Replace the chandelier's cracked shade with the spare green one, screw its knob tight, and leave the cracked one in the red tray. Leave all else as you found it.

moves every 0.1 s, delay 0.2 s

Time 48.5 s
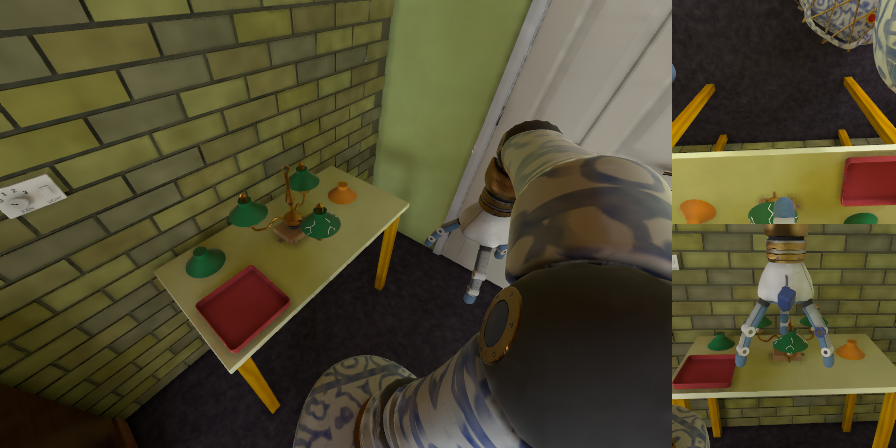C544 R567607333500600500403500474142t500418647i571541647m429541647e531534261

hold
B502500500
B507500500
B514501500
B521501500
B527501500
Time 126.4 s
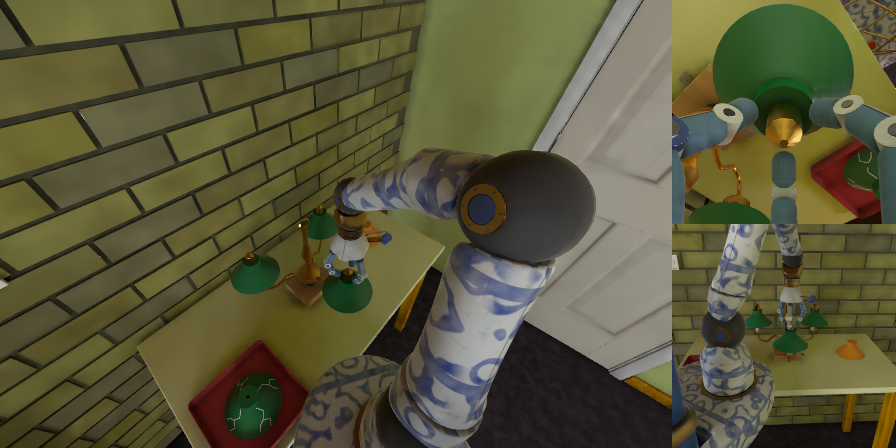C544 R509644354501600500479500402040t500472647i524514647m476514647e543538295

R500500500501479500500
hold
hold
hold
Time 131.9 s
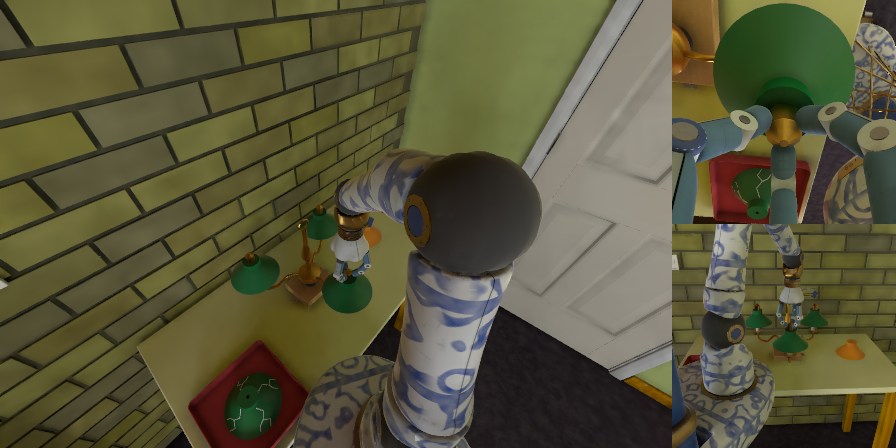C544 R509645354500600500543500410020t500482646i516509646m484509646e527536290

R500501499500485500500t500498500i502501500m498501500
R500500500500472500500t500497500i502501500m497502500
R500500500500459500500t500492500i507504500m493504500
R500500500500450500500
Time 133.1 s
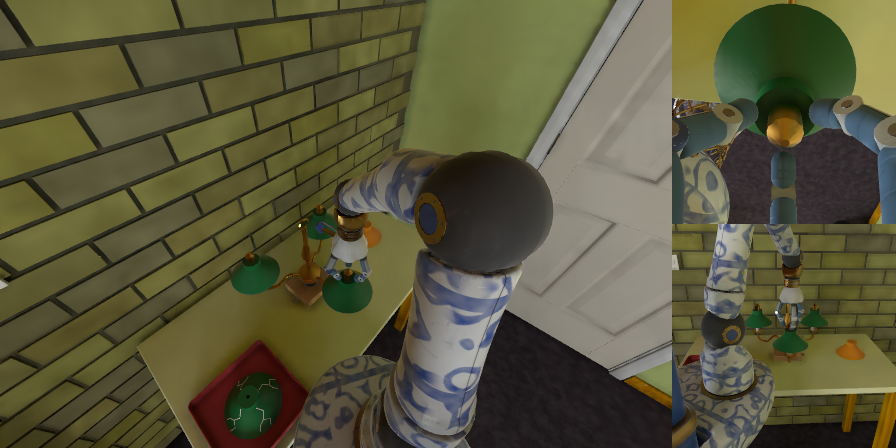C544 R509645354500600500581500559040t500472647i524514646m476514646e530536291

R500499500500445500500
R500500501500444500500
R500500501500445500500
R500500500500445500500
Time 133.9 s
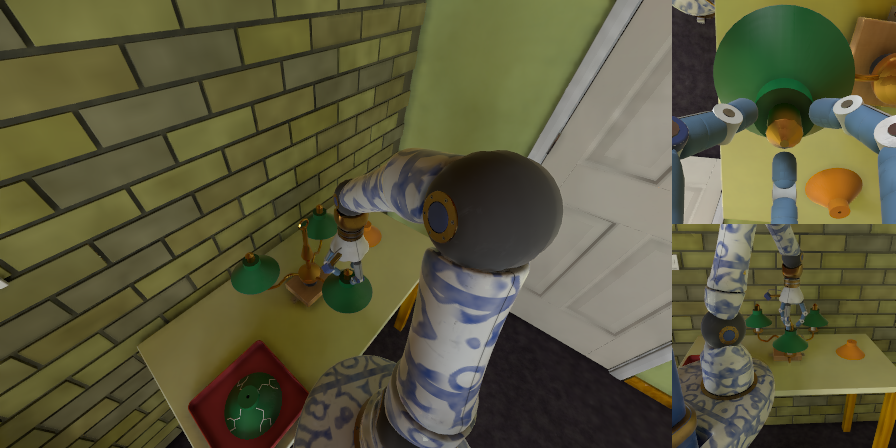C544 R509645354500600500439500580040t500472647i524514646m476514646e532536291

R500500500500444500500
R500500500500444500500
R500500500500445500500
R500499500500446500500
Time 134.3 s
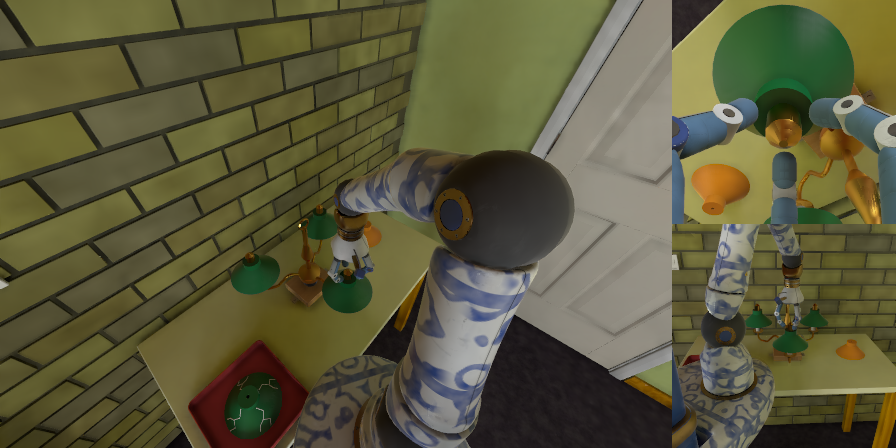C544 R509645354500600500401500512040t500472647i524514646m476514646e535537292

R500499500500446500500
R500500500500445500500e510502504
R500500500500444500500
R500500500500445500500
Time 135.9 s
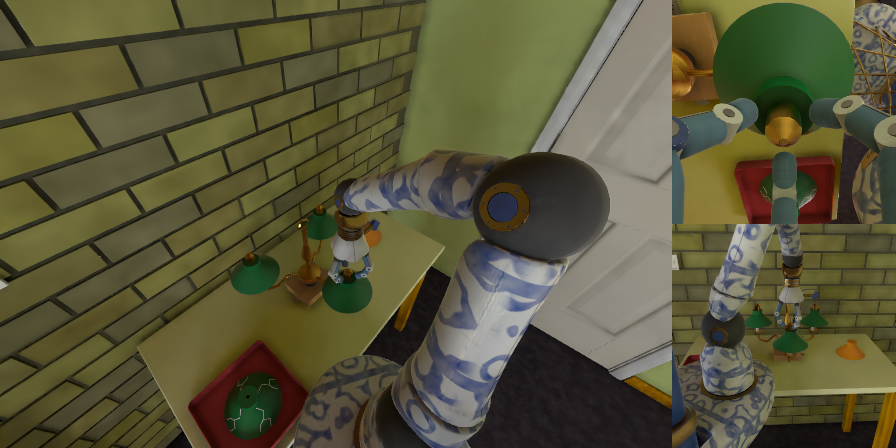C544 R509645354500600500523500403040t500472647i524514646m476514646e545539295

Rt500513495i483490492m517490493
Rt500503500i498499500m502499500
Ri499500502m501499502
Rt500504499i493496497m506496498
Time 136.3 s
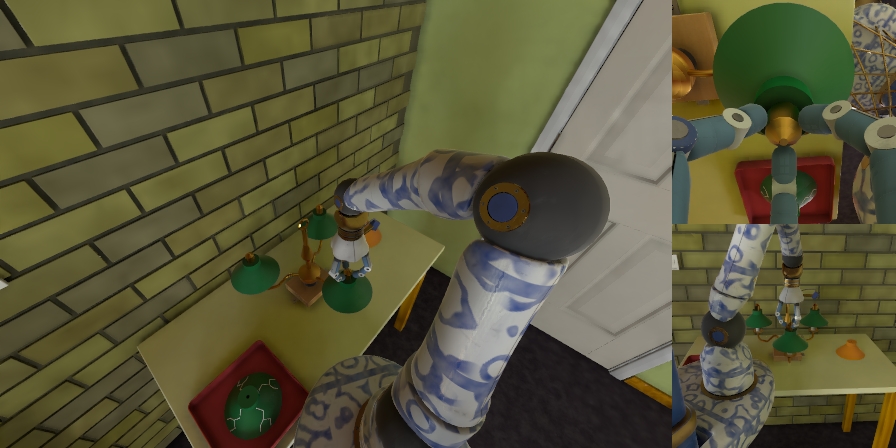C544 R509645354500600500523500403020t500481645i516509644m485509644e545539295

Rt500517490i477487484m522487485
R500500500500502500500t500520488i474485481m526485481
R500499500500514500500t500515492i480488487m519489487
R500499500500528500500
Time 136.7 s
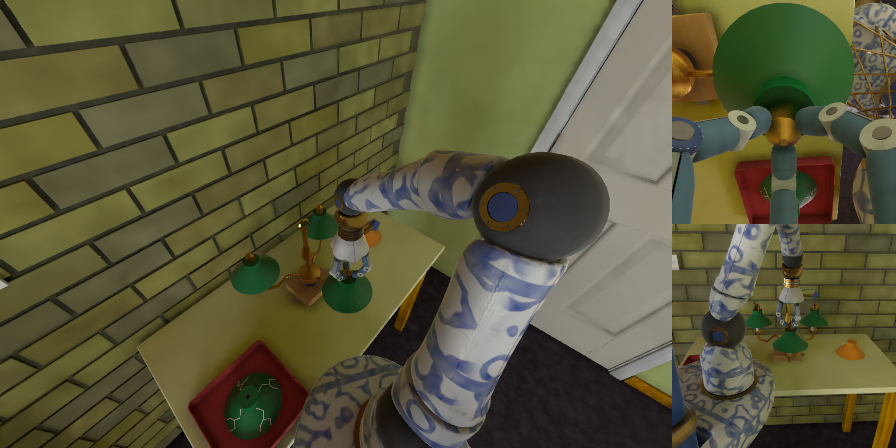C544 R509645354500600500522500402018t500483644i514509644m486508644e545539295

R500499500500541500500t500516492i479488487m520488487
R500499500500550500500t500518490i476486483m523486484
R500499500500555500500t500521487i473484479m526485480
R500499500500556500500t500522486i472483478m528484478
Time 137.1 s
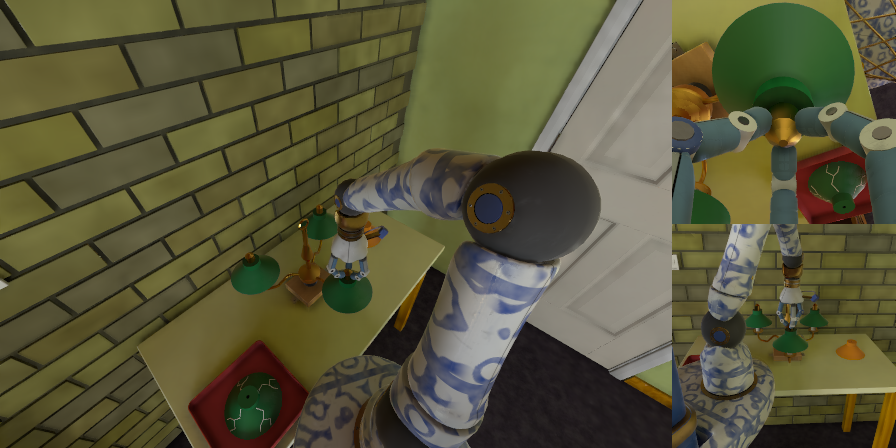C544 R509645354500600500478500402018t500483644i514509644m486508644e542538294

R500499500500555499500
R500499500500554500500
R500499500500554500500t500523486i471482477m528483477
R501499500500555500500
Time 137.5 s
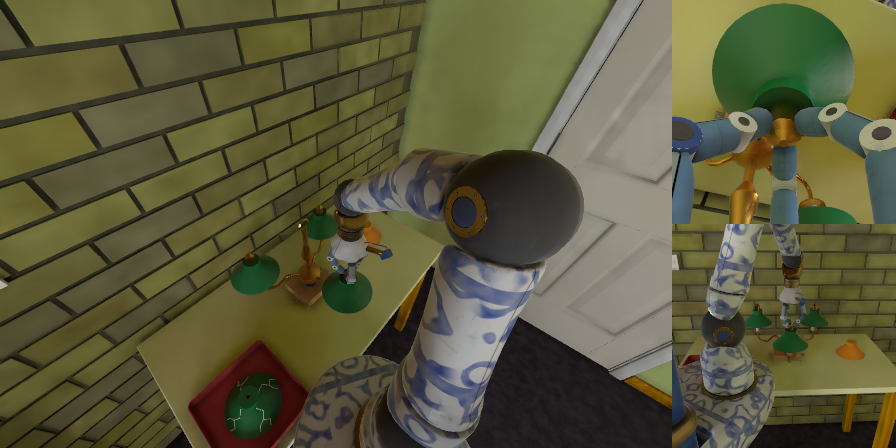C544 R509645354500600500410500456017t500483644i514508644m486508644e536537292

R501499500499556500500i470482476m529482477
R500499500500556500500
R500499500500555500500
R500499499500555500500
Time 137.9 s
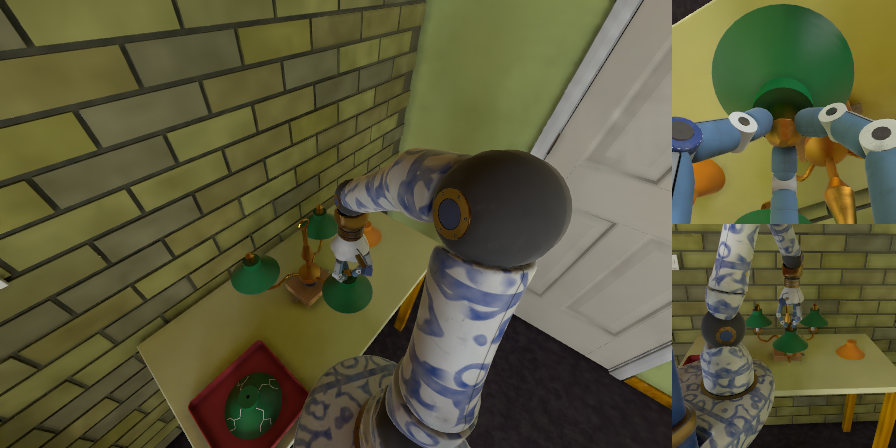C544 R509645354500600500406500534017t500483644i514509644m486508644e533536292

R501500500500555500500
R501500499500555500500
R500499499499556500500e500500500
R500500499499555500500
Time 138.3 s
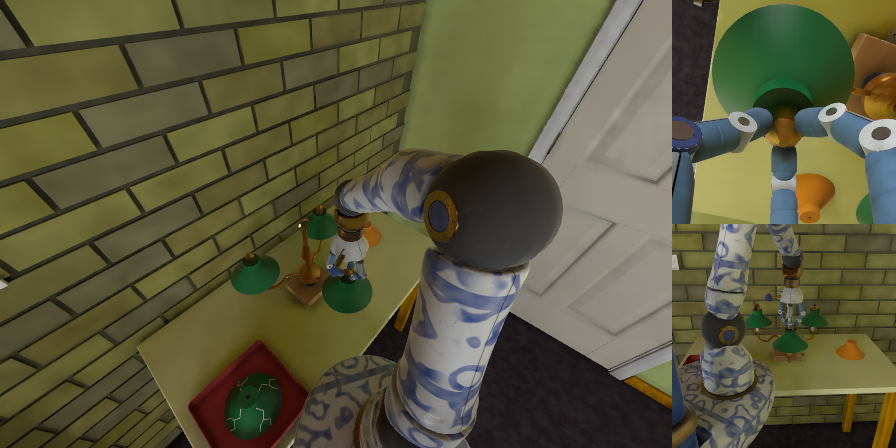C544 R509645354500600501459499591017t500483644i514509644m486508644e531536291

R500500499500555500500
R500500499500555500500
R500500499500555500500
R500500499500555500500
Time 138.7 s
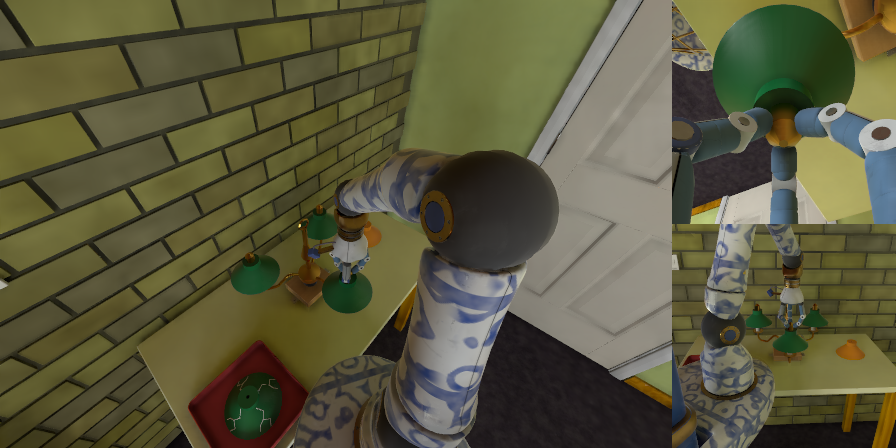C544 R509645354500600500535500594017t500483644i514509644m486508644e530536291

R500500499500555500500
R500500500499555500500
R500500500499555500500i471482477
R500500500500555500500
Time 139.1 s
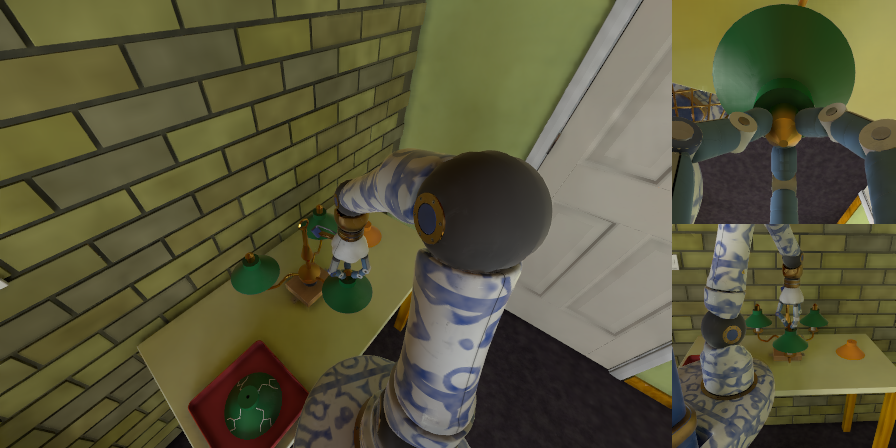C544 R509645354500600500592500540017t500483644i514509644m486508644e529536291

R500500500500555499500
R500500500500555499500
R500500500500555500500
R500500500501554500500
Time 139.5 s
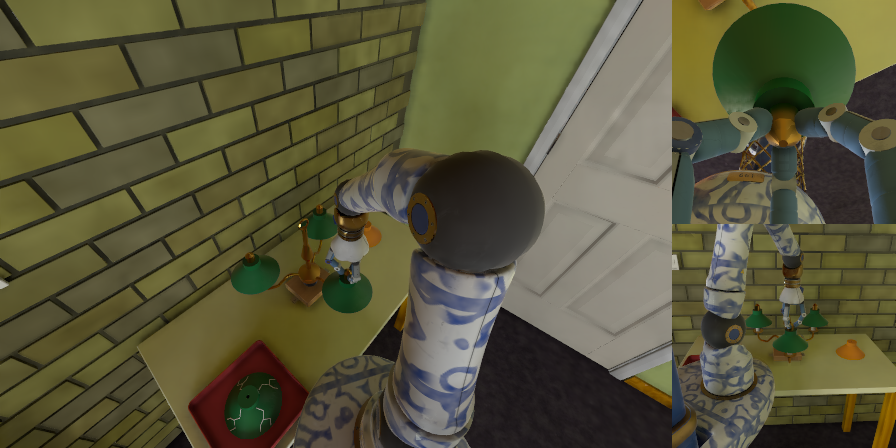C544 R509645354500600500593500463017t500483644i514508644m486508644e528536291

R500500500500547500500
R500500500500537500500
R500500500500521500500
R500500500500508500500
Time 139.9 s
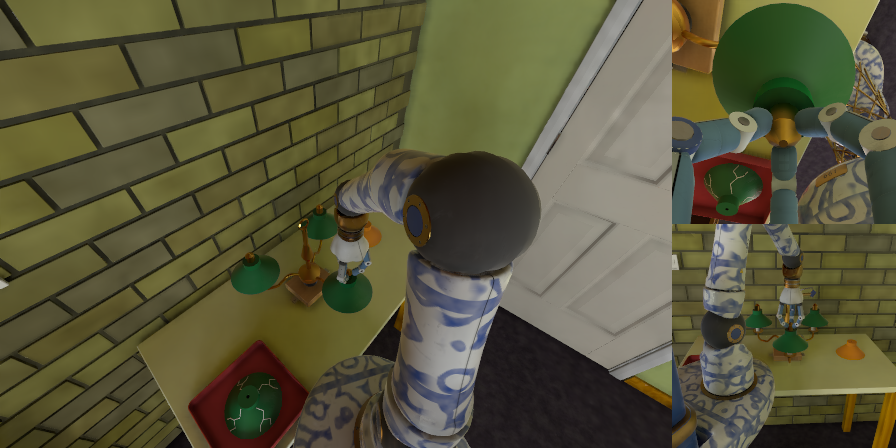C544 R509645354500600500549500413017t500483644i514509644m486508644e527536290

hold
hold
R500500500500499500500t500518490i477485484m523486484
R500500500500498500500t500506497i492494496m508495496
R500500500500498500500t500499500i500500501m500500501
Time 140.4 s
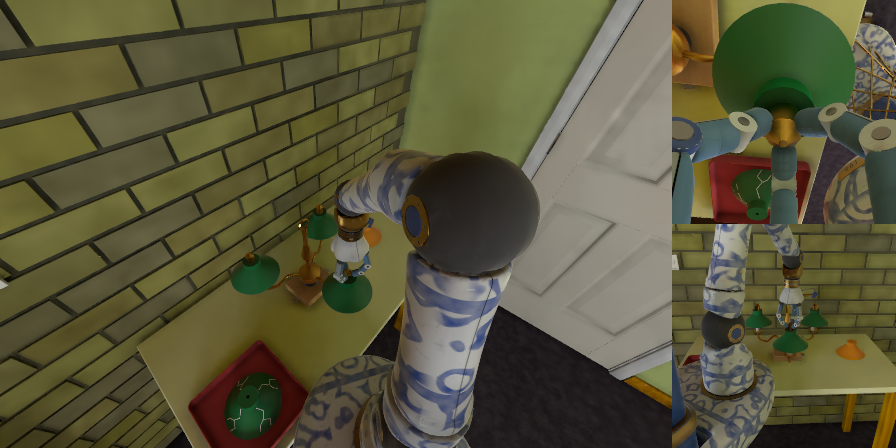C544 R509645354500600500542500409017t500483644i514509644m486508644e527536290

R500500500500496500500t500499500i501501500m499501500
R500501500500486500500t500499500i501501500m499501500
R500501500500473500500t500499499i502501499m499501499
R500500500500459500500t500495500i506503500m495503500e505500502
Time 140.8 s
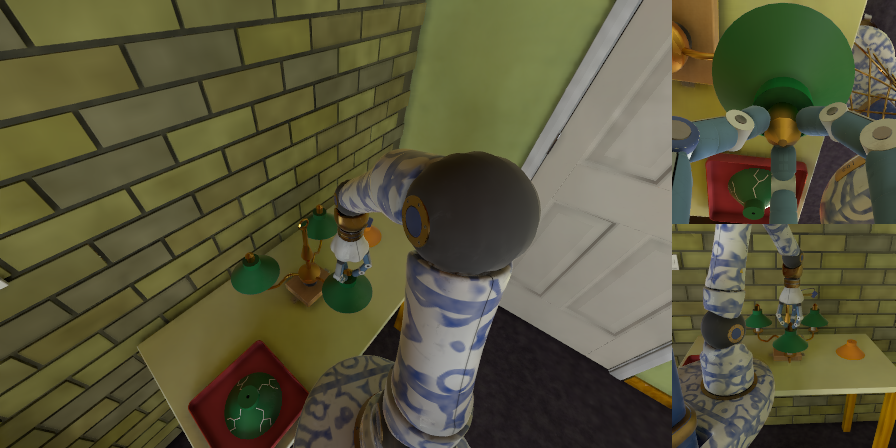C544 R509645354500600500547500412022t500480645i516510645m484509645e527536290

R500500500500450500500t500492501i508504501m493505501
R500500501500446500500t500493502
R500499500500445500500m496503502
R500499500500445500500i502501501
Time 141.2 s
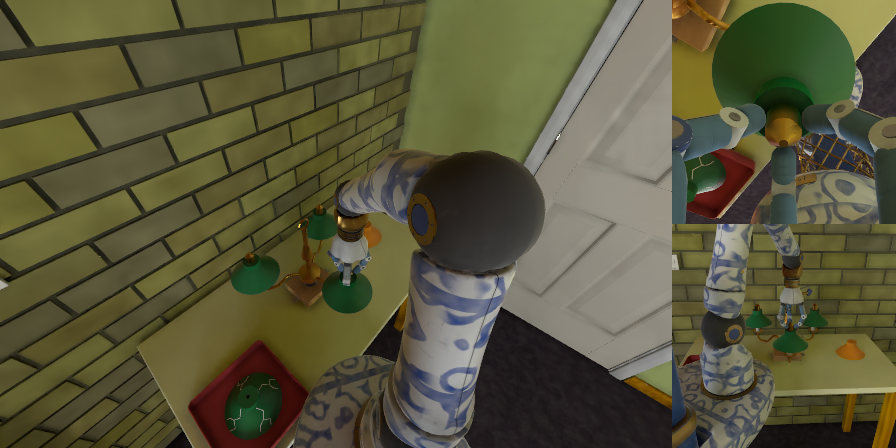C544 R509646354500600500589500455034t500474645i521513645m479512645e528536291

R500500500500445501500t500499501m498501501
R500500500500445501500i501500501
R500499500500445500500
R500499500500445500500
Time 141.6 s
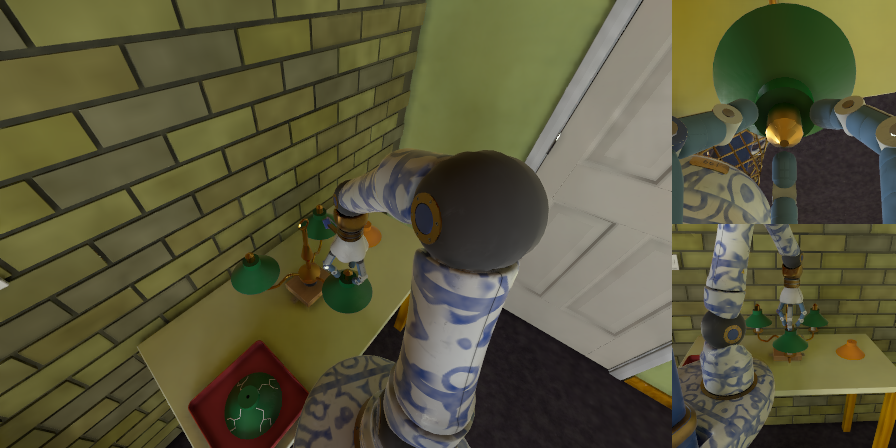C544 R509645354500600500595500532041t500472646i524515646m476514647e529536291

R500500500500445500500
R501500500500445500500
R500500500500445500500
R500500500500445500500
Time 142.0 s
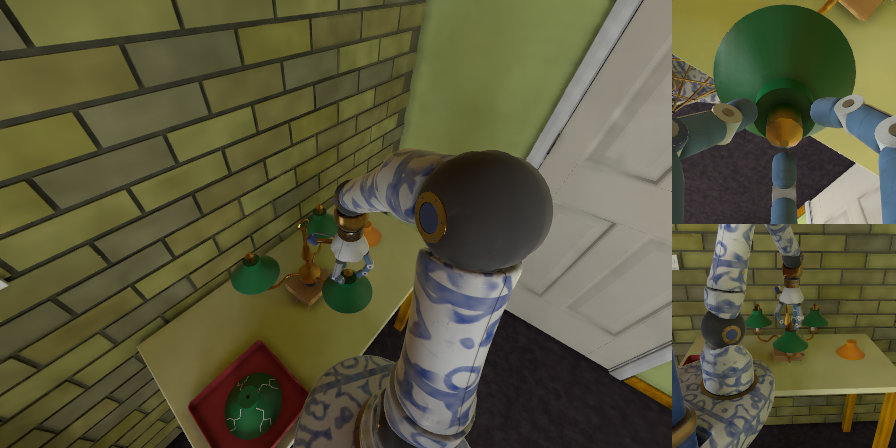C544 R509645354500600500543500590041t500471647i525514647m475515647e530536291

R500500500500445500500e507501502
R500500500500445500500
R500499500500445500500
R500499500500445500500
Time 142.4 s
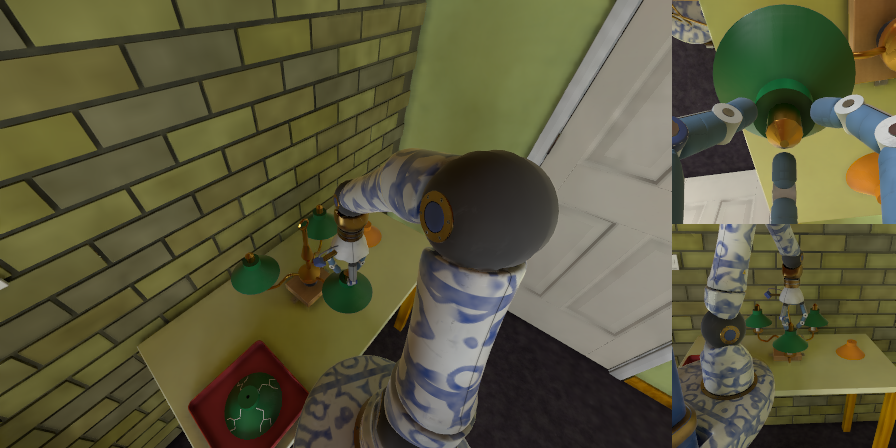C544 R509645354500600500466500594041t500471647i525514647m475515647e532536291

R500500500500445500500
R500500500500444500500
R500500500500445500500
R500499500500444500500
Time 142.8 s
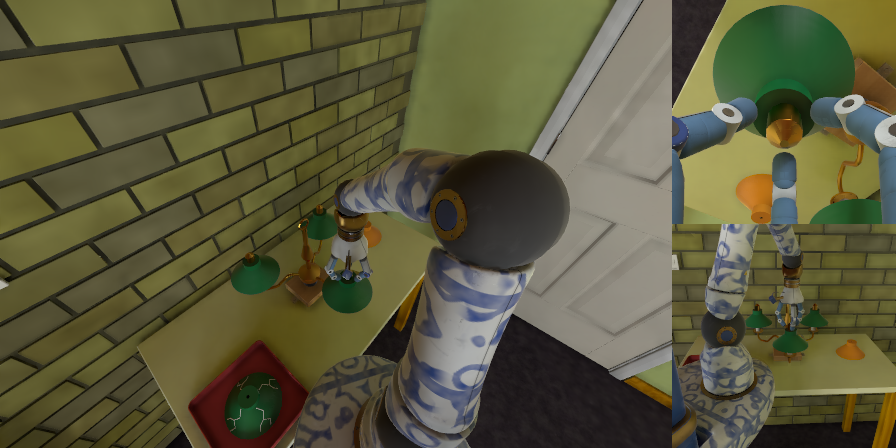C544 R509645354500600500409500542041t500471647i525514647m475515647e534536292

R500500500500445500500
R500500500500445500500e510502503
R500500500500445500500
R501499500500445500500
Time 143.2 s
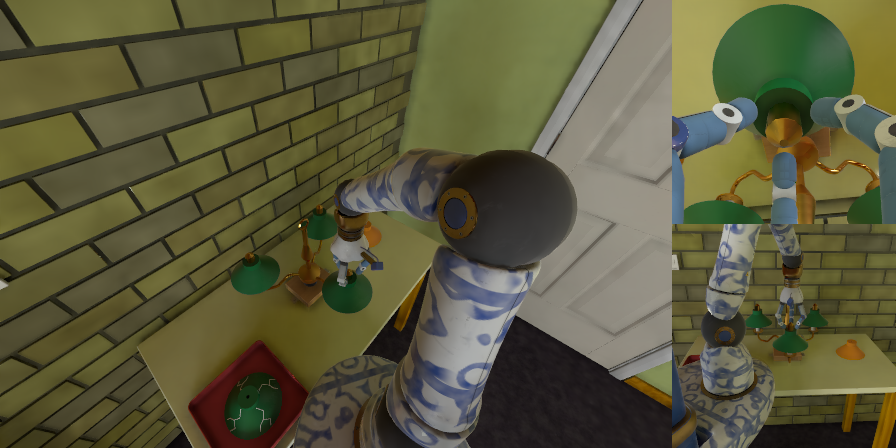C544 R509645354500600500407500464041t500471647i525514647m475515647e536537293

R500499500500445500500
R500500500500445500500
R500500500500446500500
R500500500500454500500
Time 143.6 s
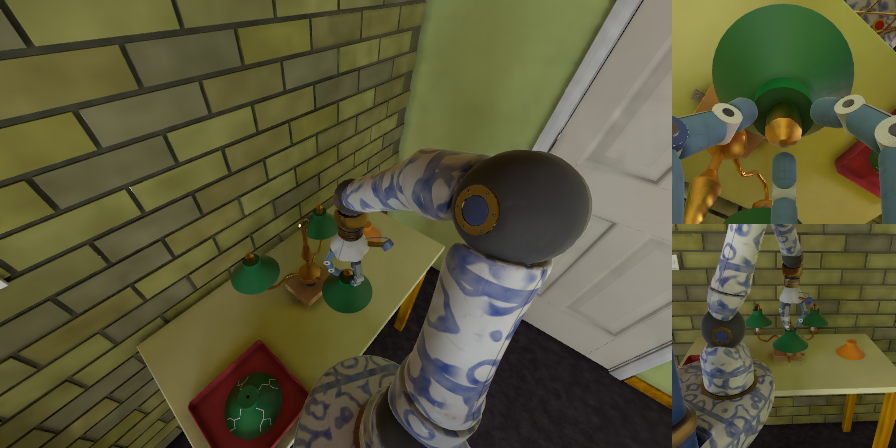C544 R509645354500600500461500408041t500471647i525514647m475515647e541538294

R500500500500464500500
R500500500500479501500
hold
hold
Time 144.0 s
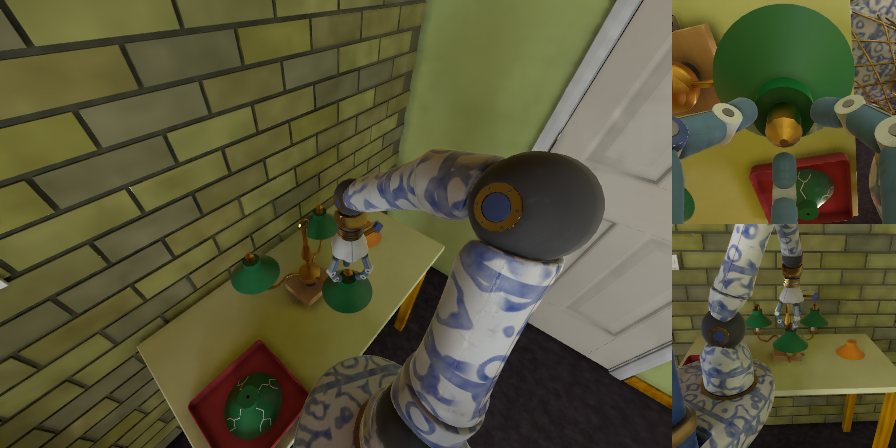C544 R509645354500600500520500402041t500471647i525514647m475515647e545539296

hold
Rt500503500i497498500m502498500
Rt500505500i495497500m507496500
Rt500505500m504497500
Rt500505500i495497500m505497500
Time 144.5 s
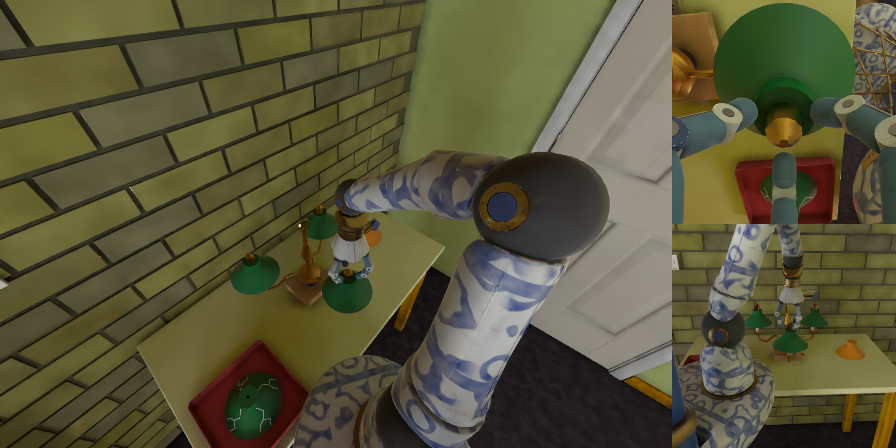C544 R509645354500600500523500403041t500472647i524514647m475514647e545539295

Rt500505500i495497500m505497500
Rt500503499i497498499m504498499
Rt500506498i492496497m508496497
Rt500501499i498499499m502499499
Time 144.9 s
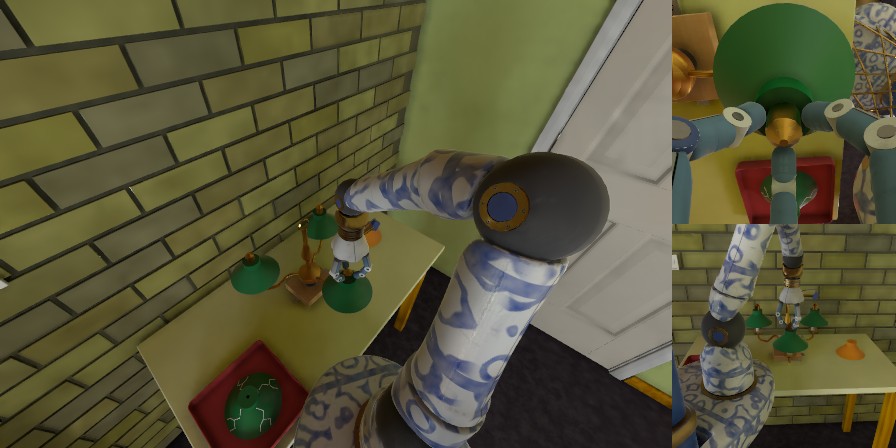C544 R509645354500600500523500403025t500479647i518510647m482510647e545539295

R500500500500502500500t500504499i495497498m505497498
R500499500500514500500t500507498i491495496m509495496
R500500500500528500500t500508497i489494495m510494495
R500500500500541499500m510494495
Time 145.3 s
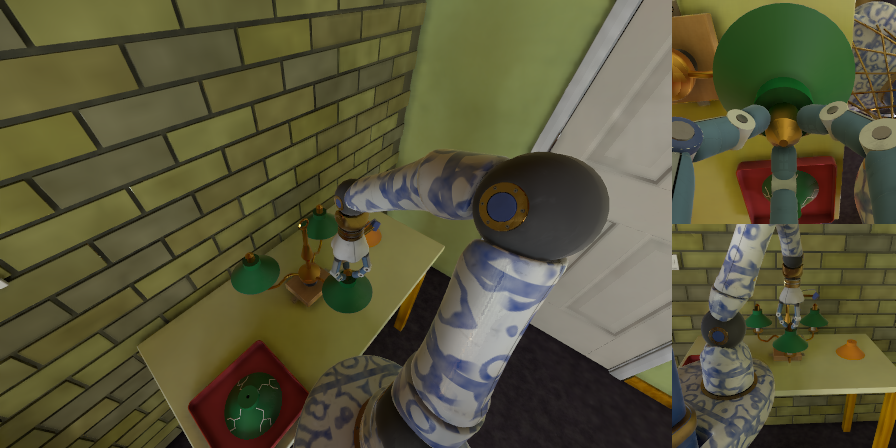C544 R509645354500600500515500401020t500482646i516509646m484509646e544539295

R500500500500549499500t500506497i491495496m509494496
R500500500500553500500i492496496m508495496
R500500500500554500500t500505498
R500500500500555500500m507495497
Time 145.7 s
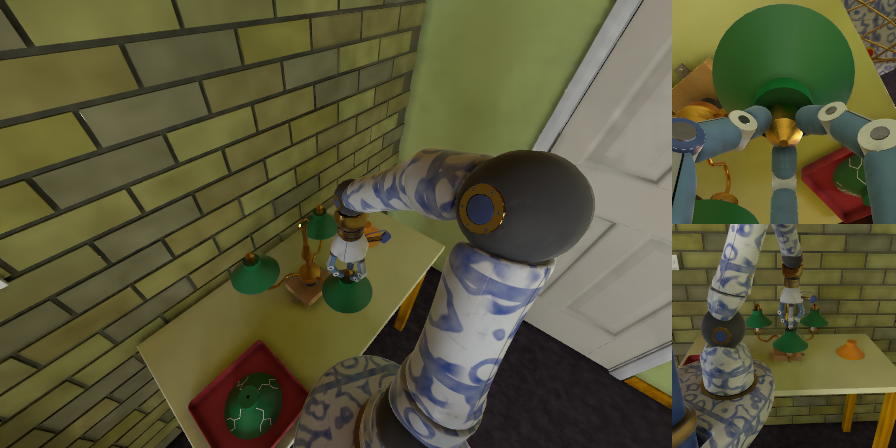C544 R509645354500600500451500413020t500482646i515509646m485509646e539537293

R500500500500555500500
R500500500500554500500
R500500500499553500500i491498497
R500500500499554500500i491500497m505492496
